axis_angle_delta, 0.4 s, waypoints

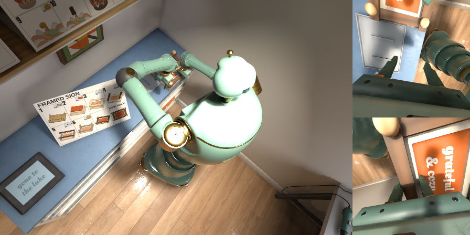R 440 -216 801, 1 0 -100, 98 20 1, 39. L 412 -8 923, 0 0 -100, -98 -19 0, 69. Base. Camera -12 515 1986, 16 -40 -90, -58 -78 24

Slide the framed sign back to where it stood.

right position: 5.7 -4.1 0.1; rotation: -0.05 0.11 0.99 6.1; gripper: 0.0
left position: 0.0 0.0 0.0; gripper: 6.9
base: 0.0 0.0 0.0
